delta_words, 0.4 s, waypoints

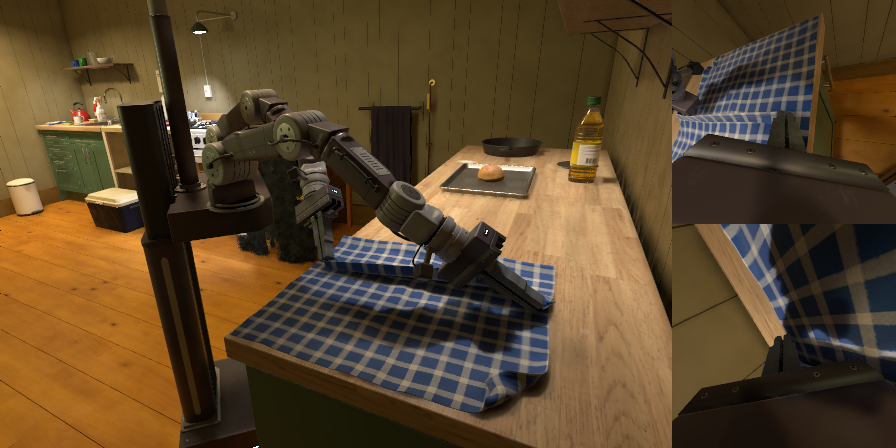R 300 359 561, 78 55 -31, -39 80 45, 3. L -38 358 768, 12 64 -75, -71 59 39, 2. Camera 1297, -2 35 94, 100 5 0

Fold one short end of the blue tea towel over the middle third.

R left 1 up 3 away 1 tipaway 14 cw 9 tipright 6 open 2 L left 1 up 1 tipaway 1 cw 5 tipright 6 open 3
